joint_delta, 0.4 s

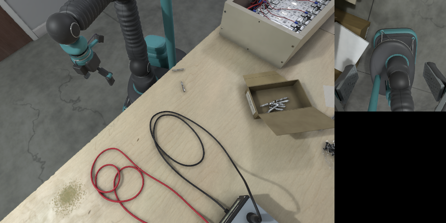R joints -7 -14 93 0 101 7, 364 39 37, 0 0 -100, 0 -100 0, 96. Torso joints 84. Camera 648 471 592, -38 -23 -90, -34 94 -10

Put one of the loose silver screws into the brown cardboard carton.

R477501482493520546460
